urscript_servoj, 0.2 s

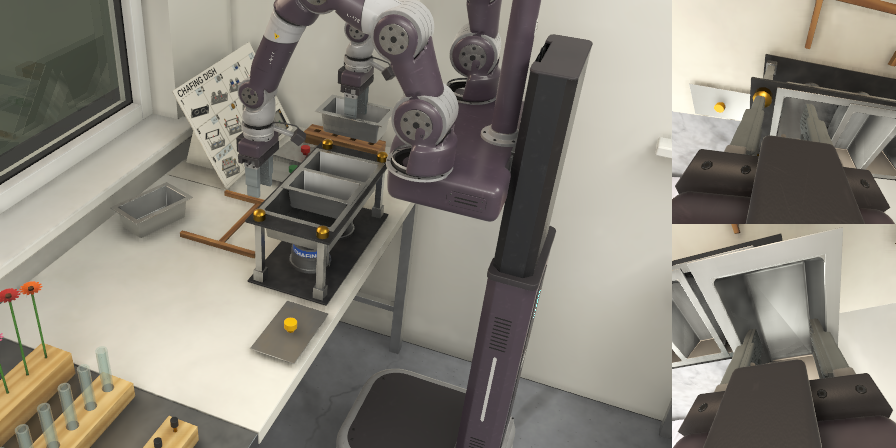R joints -7 2 38 118 -2 22 10, 328 -157 1063, 0 -1 -100, -1 -100 1, 58. L joints 0 21 35 100 0 24 -1, 412 189 1020, 0 0 -100, 0 -100 0, 44. Torso joints 846. Base. Camera -263 1431 1861, 31 -77 -55, -92 -39 4
servoj([-0.1287, 0.0427, 0.6660, 2.0545, -0.0371, 0.3813, 0.1706]) # right
rq_move(96) # right
servoj([0.0034, 0.3702, 0.6067, 1.7452, 0.0062, 0.4181, -0.0100]) # left
rq_move(135) # left
set_torso([0.846])
set_base([0.000, 0.000, 0.0000])

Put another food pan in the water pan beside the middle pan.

servoj([-0.3189, 0.0938, 0.6766, 2.0142, -0.0040, 0.3595, 0.3237]) # right
rq_move(89) # right
servoj([0.0037, 0.3699, 0.6070, 1.7456, 0.0080, 0.4173, -0.0120]) # left
